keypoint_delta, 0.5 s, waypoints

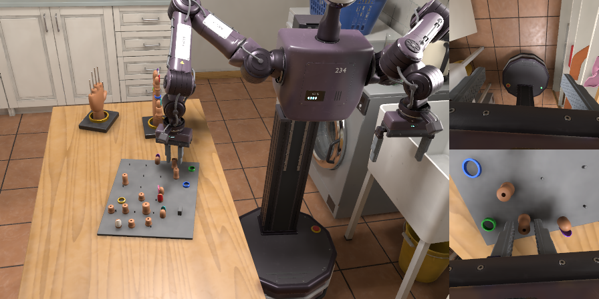R -116 904 1167, 0 100 0, -98 0 18, 28. L 473 645 888, 0 100 0, -100 0 -9, 110. Base. Camera 1829, 3 59 81, 100 -6 0

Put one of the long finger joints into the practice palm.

R501504500499501500499501500 L500500500501500500501500500 B500500500
